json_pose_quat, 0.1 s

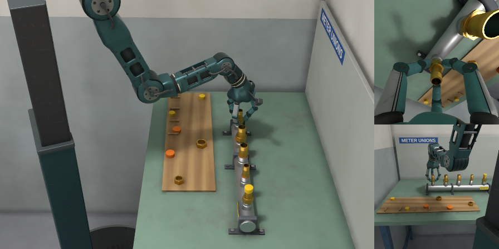R 536 -30 930, 1 0 -100, -96 26 0, 27, tips 0 -22 151, 18 10 151, -19 11 151. Base. Camera -158 -1288 1960, 29 75 -60, 93 -36 0
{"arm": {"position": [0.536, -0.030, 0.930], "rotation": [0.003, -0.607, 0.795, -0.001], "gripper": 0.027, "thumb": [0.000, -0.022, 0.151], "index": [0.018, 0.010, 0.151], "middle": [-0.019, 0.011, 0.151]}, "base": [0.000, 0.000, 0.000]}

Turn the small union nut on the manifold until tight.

{"arm": {"position": [0.537, -0.030, 0.930], "rotation": [0.002, -0.585, 0.811, 0.001], "gripper": 0.011, "thumb": [0.000, -0.019, 0.150], "index": [0.012, 0.006, 0.149], "middle": [-0.013, 0.008, 0.149]}}
